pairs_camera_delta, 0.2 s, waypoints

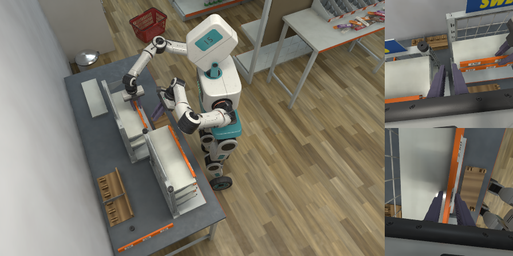R -356 -132 1774, 1 54 84, 90 -36 22, 30. L -218 -61 1576, -55 65 52, -42 -76 50, 18. Base. Camera 1709, -1 -54 -84

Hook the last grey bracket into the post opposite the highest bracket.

R: position x=+0 y=+0 z=+0 rotation rx=+0.1 ry=+0.0 rz=+0.0 | L: position x=+0 y=+0 z=+0 rotation rx=+0.0 ry=-0.3 rz=-0.4 | base forward=+0 left=+0 turn_left=+0.0
